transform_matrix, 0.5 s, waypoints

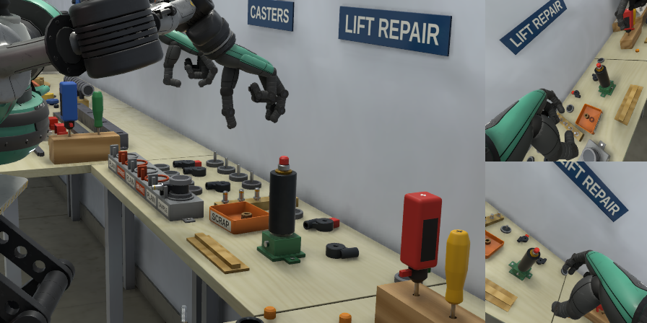R 484 40 295, 9 2 -100, 90 42 9, 61, tips 15 9 125, 24 85 125, 6 85 125, -10 41 66, -21 39 60. L 361 366 293, 4 -10 -99, -99 11 -5, 22, tips 17 -21 107, 17 -72 107, 6 -43 74, -10 -40 66, -21 -39 59. Camera 444 -1297 535, 2 97 -23, 100 -1 2
right matrix: -0.421 0.903 0.093 0.484 0.907 0.420 0.022 0.040 -0.019 0.093 -0.995 0.295; gripper: 0.061; thumb: 0.015 0.009 0.125; index: 0.024 0.085 0.125; middle: 0.006 0.085 0.125; ring: -0.010 0.041 0.066; little: -0.021 0.039 0.060
left matrix: -0.113 -0.993 0.038 0.361 -0.989 0.108 -0.101 0.366 0.096 -0.049 -0.994 0.293; gripper: 0.022; thumb: 0.017 -0.021 0.107; index: 0.017 -0.072 0.107; middle: 0.006 -0.043 0.074; ring: -0.010 -0.040 0.066; little: -0.021 -0.039 0.059

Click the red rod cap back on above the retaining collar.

done
